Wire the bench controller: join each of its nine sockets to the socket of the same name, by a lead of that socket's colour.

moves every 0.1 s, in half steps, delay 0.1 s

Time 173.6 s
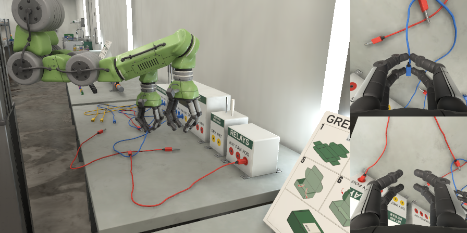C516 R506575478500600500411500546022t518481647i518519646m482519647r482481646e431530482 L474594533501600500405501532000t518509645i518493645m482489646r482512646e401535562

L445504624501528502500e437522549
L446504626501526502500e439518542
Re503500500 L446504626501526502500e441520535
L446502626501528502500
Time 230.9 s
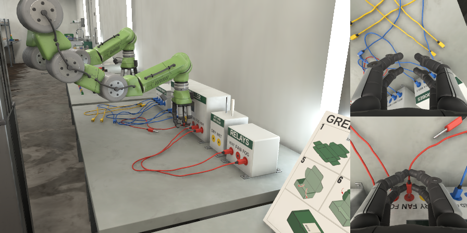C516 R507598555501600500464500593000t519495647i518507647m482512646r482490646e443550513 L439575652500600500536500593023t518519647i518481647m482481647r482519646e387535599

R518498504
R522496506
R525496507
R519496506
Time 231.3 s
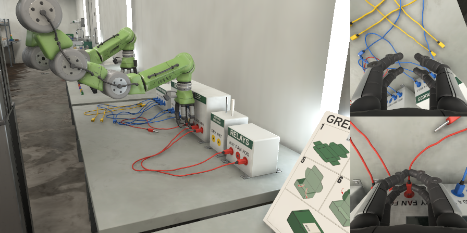C516 R510599556501600500464500593000t519495647i518507647m482512646r482490646e446548514 L439575652500600500536500593023t518519647i518481647m482481647r482519646e387535599

hold
R504496499
R498496497
R495496496
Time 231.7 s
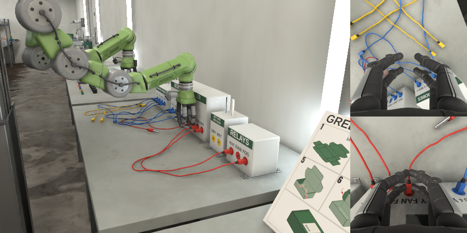C516 R511599557501600500464500593000t519495647i518507647m482512646r482490646e447547515 L438575652500600500536500593023t518519647i518481647m482481647r482519646e387535600

hold
hold
hold
R499496498t500533475i500454461m500456467r500544466
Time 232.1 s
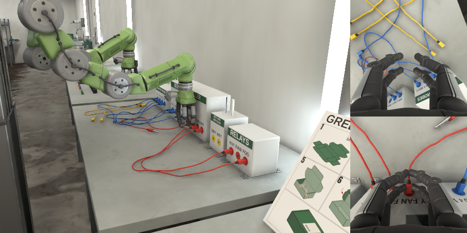C516 R511599557501600500464500593000t519495647i518507647m482511646r482490646e446548514 L439575652500600500536500593023t518519647i518481647m482481647r482519646e387535599

Rt500515489i500474482m500475485r500525485
Rt500491498i500504497m500501498r500498498
R499496498t500483500i500516500m500511501r500487501
R499492498t500482501i500519501m500513501r500486501
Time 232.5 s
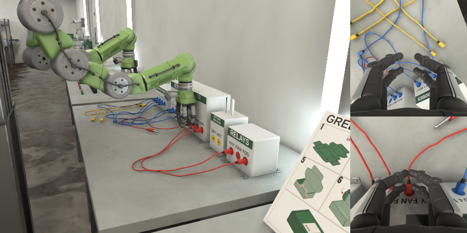C516 R511599557501600501464500593000t518492646i518507646m482512645r482488646e446548514 L439575652500600500536500593023t518519647i518481647m482481647r482519646e387535599

R495486496t500488501r500488501
R474474492t500497500i500506500m500504500r500496500
R447462492500504500500t500501500i500501500
R416466507500526500500i500499500m500499500r500501500
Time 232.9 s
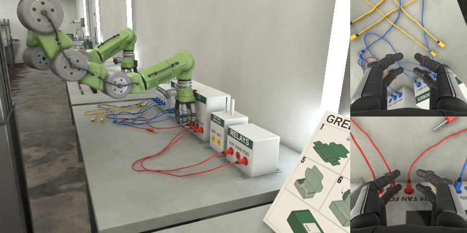C516 R509595556502600501464500593033t518475646i518525646m482524646r482475646e445548514 L439575652500600500536500593023t518519647i518481647m482481647r482519646e387535599

R393478526500552503500r500501500
R387496542500576503500i500499500
R393512551500590503500e451522511
R404524548501594504500e455520506
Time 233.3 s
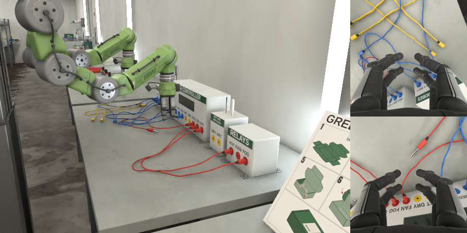C516 R489591561502600501497499600031t518476646i518524646m482524646r482476646e433553513 L439575652500600500536500593023t518519647i518481647m482481647r482519646e387535599

R414530538501586504500
R432530525501562504500
R449524515501538502500
R472512506501518502500
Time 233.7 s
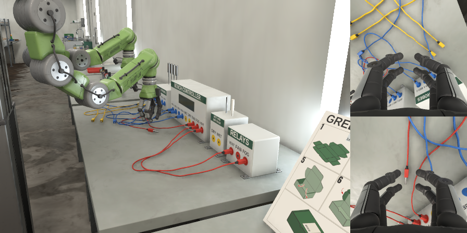C516 R472596570500600500554500584031t518476646i518524646m482523646r482476646e424558514 L439575652500600500536500593023t518519647i518481647m482481647r482519646e387535600

R488504501501506502500
hold
hold
hold
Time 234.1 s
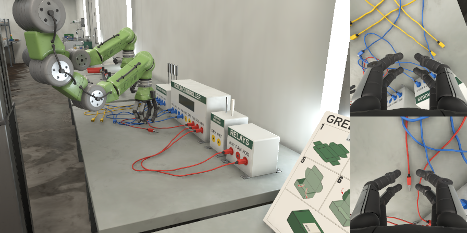C516 R468598571500600500561500580031t518476646i518524646m482523646r482476646e423559513 L439575652500600500536500593023t518519647i518481647m482481647r482519646e387535600

hold
hold
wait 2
R502522499t500502500i500498500m500499500r500501500
R503546498500498500500t500505500i500495500m500496500r500504500
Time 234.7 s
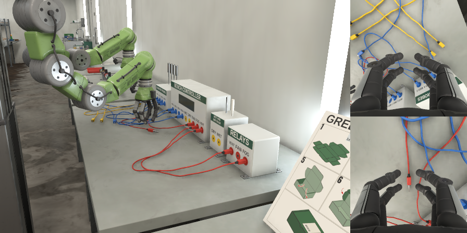C516 R468598571500600500560500580031t518476646i518524646m482523646r482476646e423559513 L439575652500600500536500593023t518519647i518481647m482481647r482519646e387535599

R502548496
R500534497t500505500i500495500m500496500r500504500
R499516498t500504500i500495500m500496500r500504500
Rt500504500i500495500m500496500r500504500
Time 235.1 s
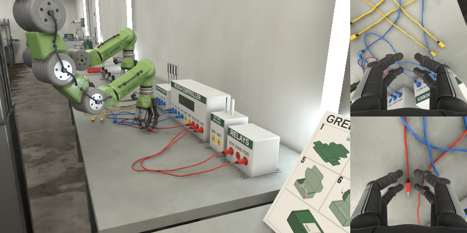C516 R469607571499600500560500580021t518482646i518519646m482520646r482480646e422562512 L439575652500600500536500593023t518519647i518481647m482481647r482519646e387535600

Rt500504500i500495500m500496500r500504500
Rt500504500i500495500m500496500r500504500
Rt500504500i500495500m500496500r500504500
Rt500504500i500495500m500496500r500504500
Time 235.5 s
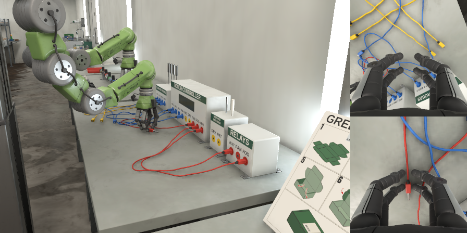C516 R469608571500600500560500580010t518487646i518513646m482515646r482485646e422563512 L439575652500600500536500593023t518519647i518481647m482481647r482519646e387535599

Rt500504500i500495500m500496500r500504500
Rt500504500i500495500m500501500r500499500
Rt500504500i500495500m500501500r500499500
Rt500505500i500494500
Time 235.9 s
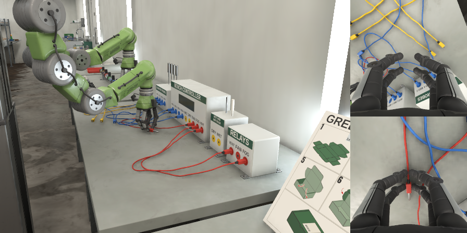C516 R469608571500600500560500580000t518492647i518508647m482513647r482486647e422563512 L439575652500600500536500593023t518519647i518481647m482481647r482519646e387535600

R499496498t500506500i500493500
R499490496t500507499i500493499
R500470483t500507496i500489494m500492497r500508497e502504496
R502448466t500515492i500477487m500480492r500520492
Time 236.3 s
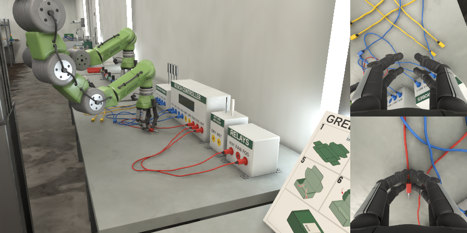C516 R469607571500600500560500580000t518494648i518507649m482514647r482485647e422562512 L439575652500600500536500593023t518519647i518481647m482481647r482519646e387535600

R497446438500498500500t500521488i500468480m500472486r500528486
R491456413t500522487i500467478m500477487r500524487
R483472399500496500500i500467479r500522488
R481486395
